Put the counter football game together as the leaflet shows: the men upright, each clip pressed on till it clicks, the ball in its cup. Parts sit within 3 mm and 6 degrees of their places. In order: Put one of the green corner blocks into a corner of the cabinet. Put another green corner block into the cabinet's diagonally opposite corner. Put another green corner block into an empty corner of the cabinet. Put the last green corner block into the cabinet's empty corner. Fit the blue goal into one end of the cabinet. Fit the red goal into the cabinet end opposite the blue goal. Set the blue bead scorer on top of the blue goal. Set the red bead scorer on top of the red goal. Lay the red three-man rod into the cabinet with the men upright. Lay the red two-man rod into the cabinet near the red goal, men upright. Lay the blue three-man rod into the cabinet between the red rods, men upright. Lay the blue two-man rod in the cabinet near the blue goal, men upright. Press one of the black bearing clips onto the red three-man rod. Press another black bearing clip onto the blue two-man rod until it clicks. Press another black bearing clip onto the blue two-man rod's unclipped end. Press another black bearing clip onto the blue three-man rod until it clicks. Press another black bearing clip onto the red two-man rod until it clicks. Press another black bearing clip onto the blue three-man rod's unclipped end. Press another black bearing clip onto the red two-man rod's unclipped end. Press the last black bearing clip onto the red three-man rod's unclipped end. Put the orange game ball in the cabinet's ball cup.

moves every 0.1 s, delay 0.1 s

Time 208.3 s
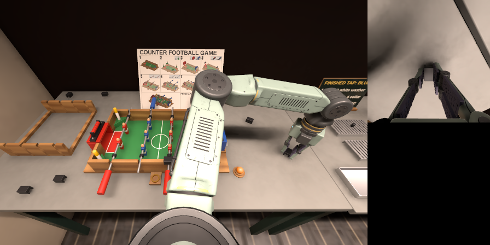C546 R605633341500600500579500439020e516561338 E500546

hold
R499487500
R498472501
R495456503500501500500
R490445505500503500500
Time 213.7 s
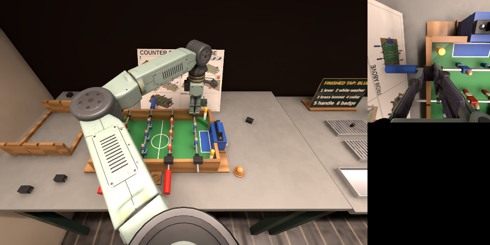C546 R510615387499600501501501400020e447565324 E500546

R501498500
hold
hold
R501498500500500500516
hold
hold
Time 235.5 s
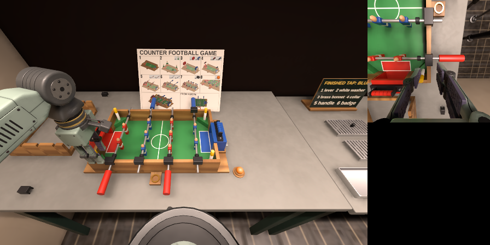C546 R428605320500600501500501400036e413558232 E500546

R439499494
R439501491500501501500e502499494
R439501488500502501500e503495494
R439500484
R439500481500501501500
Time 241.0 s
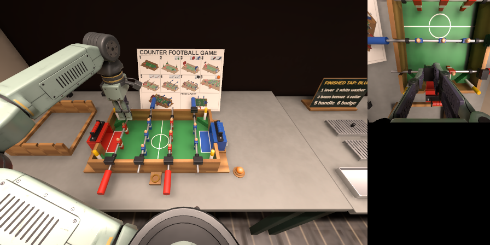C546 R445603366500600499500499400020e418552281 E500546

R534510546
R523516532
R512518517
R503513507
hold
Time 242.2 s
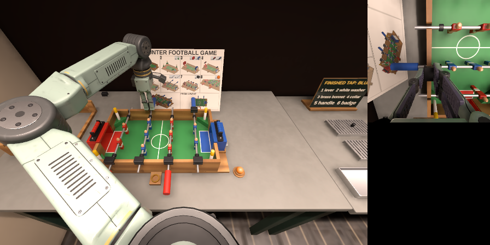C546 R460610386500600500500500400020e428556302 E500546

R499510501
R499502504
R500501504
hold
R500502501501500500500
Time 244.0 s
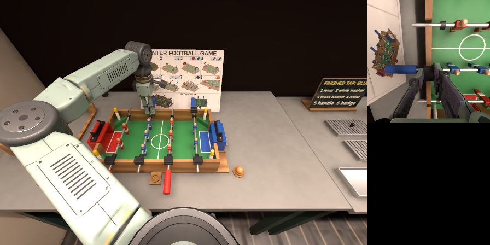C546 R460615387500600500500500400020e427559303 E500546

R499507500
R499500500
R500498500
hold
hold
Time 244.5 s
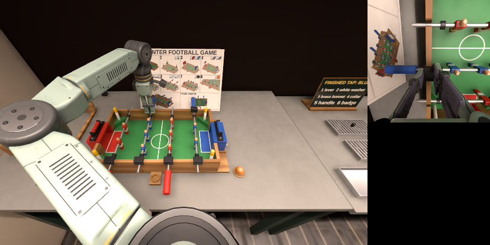C546 R460615386500600500500500400020e427558302 E500546

R500498500500500500516
hold
hold
hold
hold
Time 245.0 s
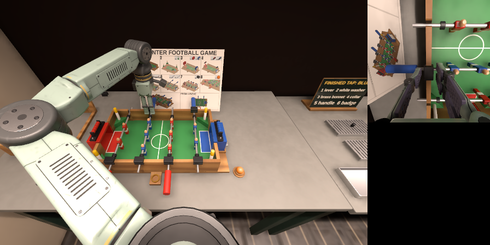C546 R460615386500600500500500400034e427558302 E500546

hold
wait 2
R500489500
R500479500
R500475501
R500478501
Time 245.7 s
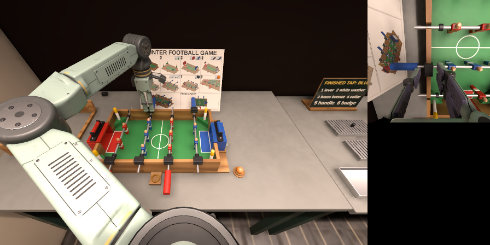C546 R460609386500600500500500400036e428556302 E500546

R500487500
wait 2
R500500500
hold
B501502500
B502506500
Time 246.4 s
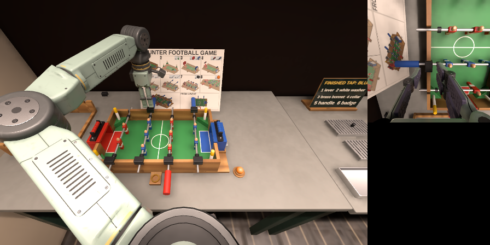C546 R460604386500600500500500400036e429553302 E500546

B504511500
B505515500
B506518500
B508522500
B509526500
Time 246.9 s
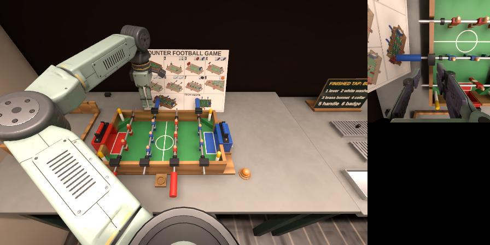C546 R460604386500600500500500400036e429553302 E500546

B511529500
B512532501
B513535501
B513537500
B513539500
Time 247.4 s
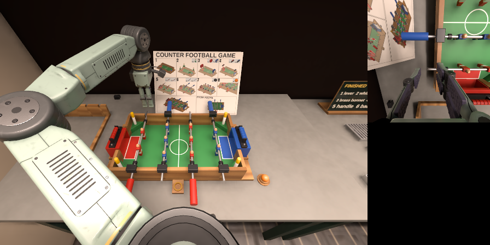C546 R460604386500600500500500400036e429553302 E500546

B515542500
B515542500
B516543500
B516544501
B516545501
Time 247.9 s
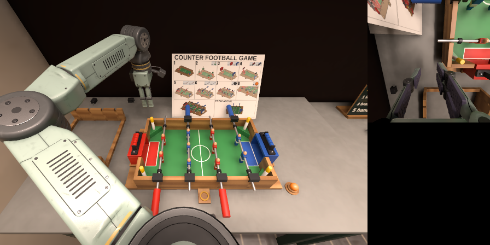C546 R460604386500600500500500400036e427553303 E500546

B515544500
B515543500
B515542500
B515541501
B514539500
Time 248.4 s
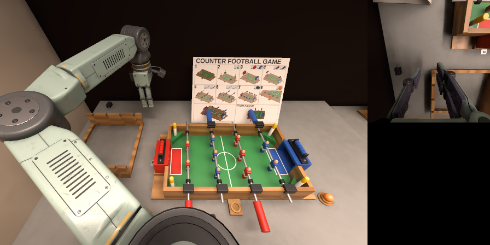C546 R460604386500600500500500400036e429553302 E500546

B513537500
B512534500
B511531500
B511529500
B509525501
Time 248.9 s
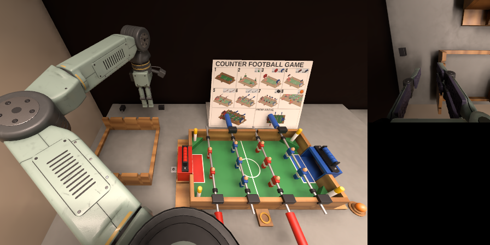C546 R460604386500600500500500400036e429553302 E500546

B508521501
B506517500
B505514500
B503510500
B502506500
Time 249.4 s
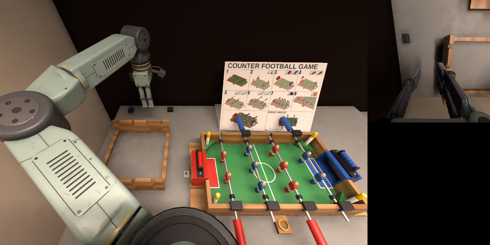C546 R460604386500600500500500400036e429553302 E500546

hold
hold
hold
hold
R494503502500492498500
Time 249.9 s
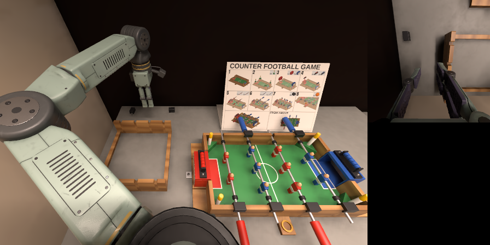C546 R460604386500600500500500400036e429553302 E500546

R489505505500483496500
R484507507501476495500
R483508508502473494503
R481509508502472494500
R481508508503472494500
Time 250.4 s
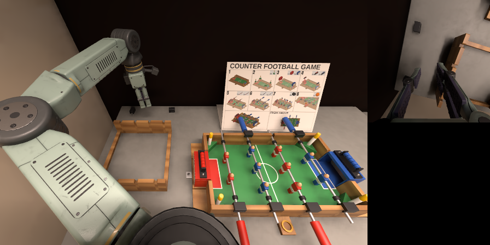C546 R454607389507600502532500405036e427556301 E500546

R481508508504472495500
R481508508504472495500
R481508508505473495500
R481508509505472496500
R481509508505472497500
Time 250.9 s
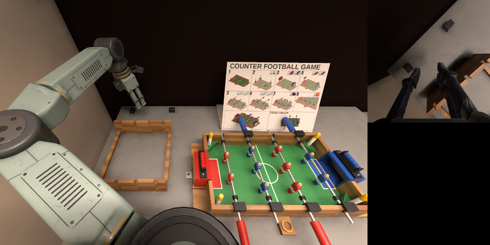C546 R444611393513598514575499434039e422559295 E500546

R482510508506473497503
R481511508506473498500
R481512508506473499500
R485514507505478499500
R490513505504485499500
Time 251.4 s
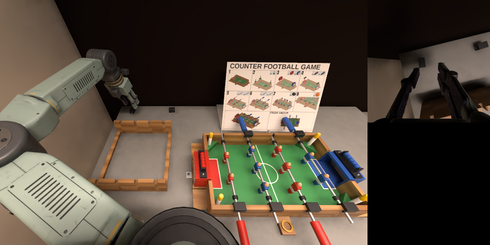C546 R433617398506595530598500480042e419561290 E500546

R495509502502492500500
hold
hold
hold
hold
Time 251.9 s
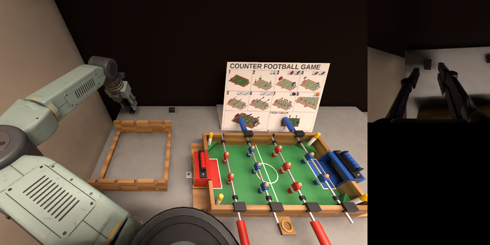C546 R431621399502594534600500494042e418561289 E500546

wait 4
R499507502500503500500
R498514505500505500497
R498519507500504500500
R500520507500502500496
R500519506
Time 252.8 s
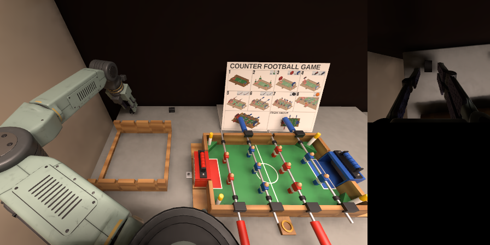C546 R430626401504594534599500490039e418565290 E500546

R501515506
R500509503
R500503501
hold
R500500500500500500463
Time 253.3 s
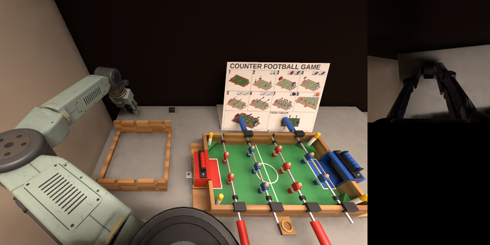C546 R430632403504594534599500489037e419569293 E500546

hold
hold
hold
hold
hold
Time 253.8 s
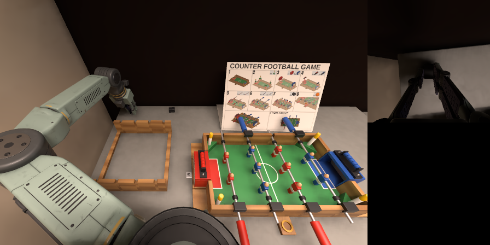C546 R430632403504594533599500489021e419568293 E500546

hold
hold
hold
hold
R508490498500503500500
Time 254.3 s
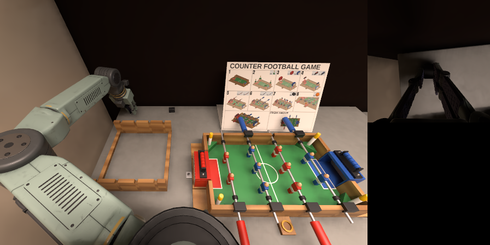C546 R430632403504594534599500489020e419568293 E500546

R518480494500506500500
R535477489500512501500
R551480484500519500500
R560484481500523500500
R563487480500524499500
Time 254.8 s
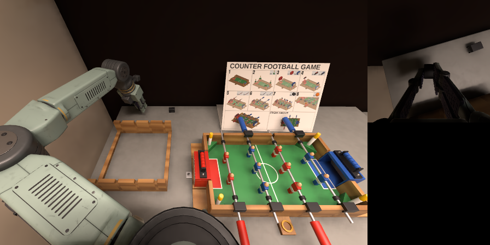C546 R448623398510594533595501467020e419564291 E500546

R565488479499524499500
R564488479499524499500
R563487479499524500500
R564487477499524500500
R564487476500524499500
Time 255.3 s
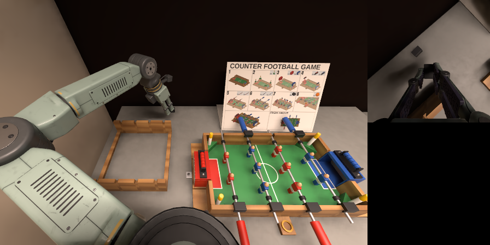C546 R482616386523594524571501430020e421561293 E500546

R562488475500524499500
R561488473499525500500
R562487471499525500500
R559487468499524499500
R553488465500523499500
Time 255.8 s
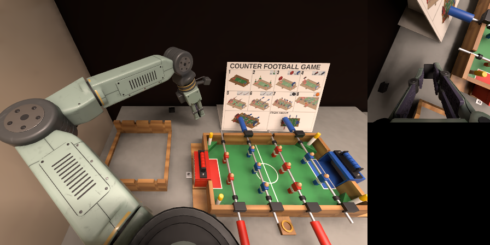C546 R516609372531594511533500406020e428559304 E500546

R544491459500521499500
R533495457500518500500
R522503466499513500500
R513510479499507500500
R506509491499503499500
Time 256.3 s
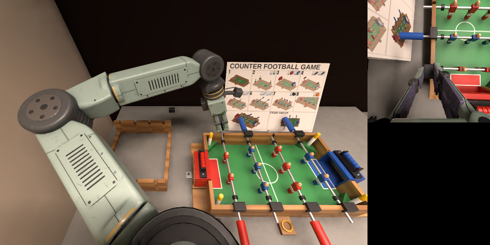C546 R534607352533594501501500400020e434558311 E500546

hold
hold
R499500501
hold
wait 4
R499508498
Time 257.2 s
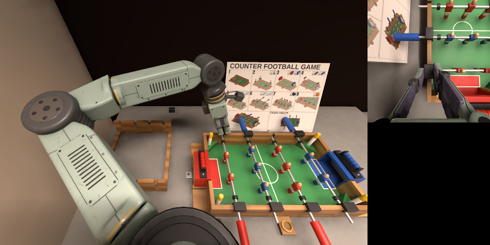C546 R535609351534594500500500400020e434559311 E500546

R499514497
R499510501
R500502504
R500501504
hold
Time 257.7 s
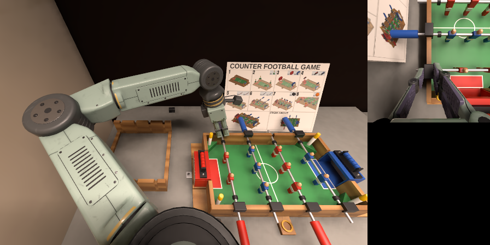C546 R535612351534594500500500400020e434561311 E500546

R500502501
R500505500
hold
R500501500
hold
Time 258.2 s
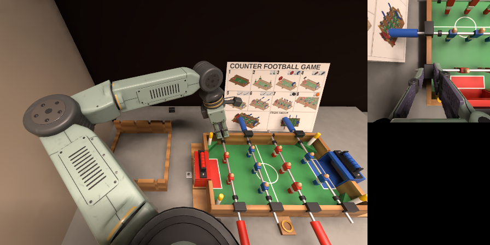C546 R535614351534594500500500400020e433561311 E500546

hold
R500504500
R500509500
R500512500
R500515500500500501500
R500516500
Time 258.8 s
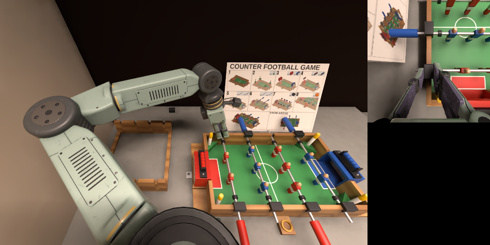C546 R535614351535594500500501400020e433562311 E500546

hold
hold
R501507501
R501500501
R500499501
R500498501
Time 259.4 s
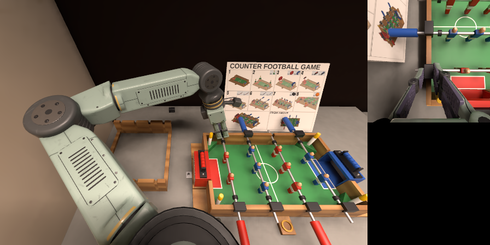C546 R535614351534594500500500400020e433562311 E500546

hold
hold
R500498501500500501516
hold
hold
hold
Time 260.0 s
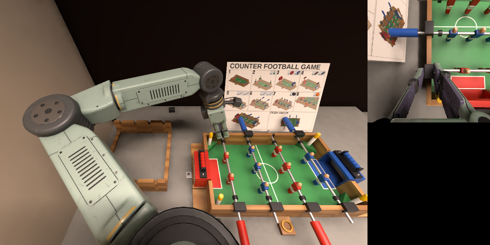C546 R535614351534594500500500400025e433561311 E500546

hold
hold
hold
hold
R499492500500500508500
R498483502500500517500
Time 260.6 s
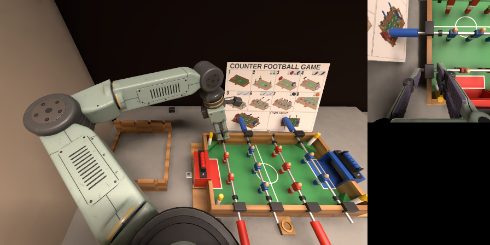C546 R535614351532595500500500400036e434561311 E500546

R494480513500500522500e535464518
R488483527501499521500e534481521
R481494543501499513500e522499517
R475505554501499506503e510509511
R469511557501499502500
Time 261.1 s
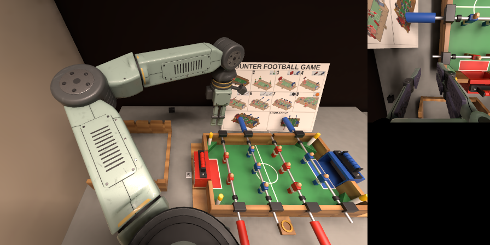C546 R528607365502600501501501400036e448549320 E500546

R465512554501499500500
R460513550502498499500
R454514547
R449514541502499500500
R446513536502499500500
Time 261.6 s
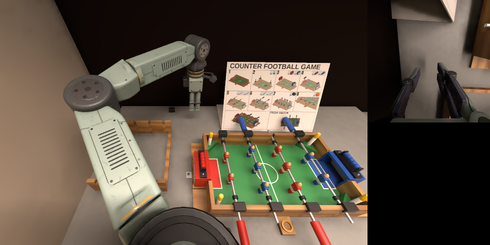C546 R507613392502600501503501400039e448557323 E500546

R444515531503498499503
R448517526
R462519518
R479518510
R490513504
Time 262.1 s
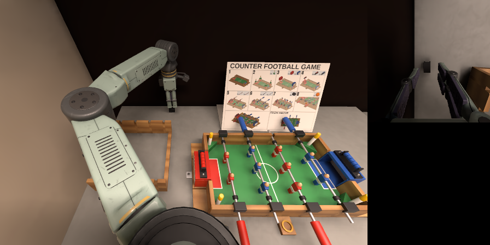C546 R483621405503600504505504400042e443563321 E500546

hold
hold
hold
R502510501500499500500
R502520502500499500495
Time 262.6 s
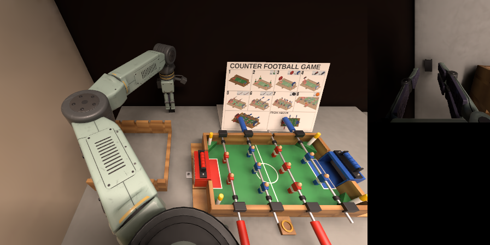C546 R481624406502600504506504400042e443565321 E500546

R502525502
R501521501
R501512500
hold
hold
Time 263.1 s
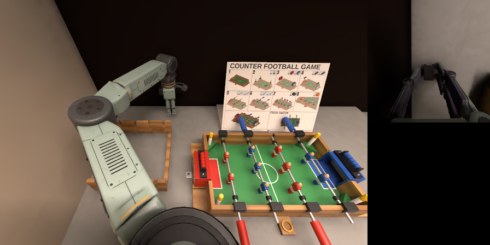C546 R482633407502600504506504400037e443570322 E500546

R500500500501500500463
hold
hold
hold
hold
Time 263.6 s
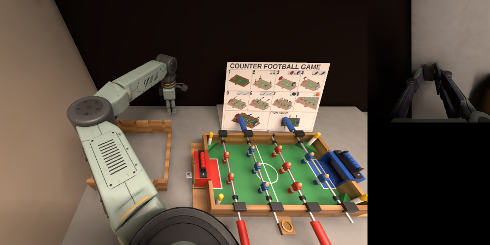C546 R482633407502600505506505400026e442570322 E500546

hold
hold
hold
hold
hold
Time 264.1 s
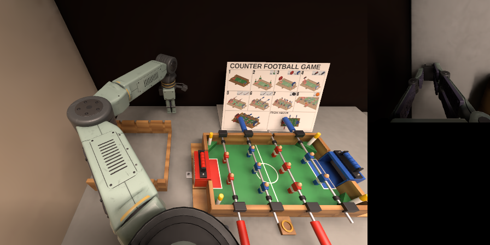C546 R482633407502600505506505400020e442570322 E500546

hold
hold
R501487500
R503473498
R511461492
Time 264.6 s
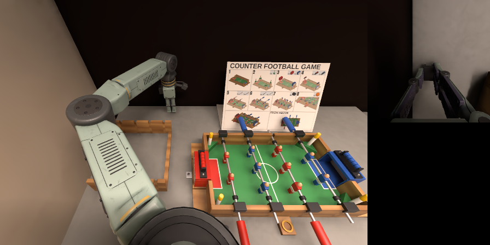C546 R482630407502600505506505400020e443569321 E500546

R521456485499500500500
R534464476
R545477468499501500500
R550489465
R553494464498501500500
